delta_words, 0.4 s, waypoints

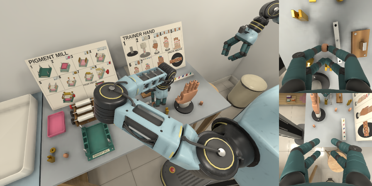R 443 439 579, -46 87 -20, -40 0 92, 26, tips 18 -21 131, 19 21 131, -19 21 131, -19 -21 131. L 76 627 425, -11 99 -3, -25 0 97, 11, tips 19 12 130, 19 -15 130, -19 -5 130, -19 5 130. Base. Camera 676, -3 79 62, 100 3 0

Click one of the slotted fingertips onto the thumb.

R right 0t500500500i500500500m500500500r500500500 L right 8 up 31 near 6 cw 25 close 11t500481491i500530483m500527482r500473482 B500500500
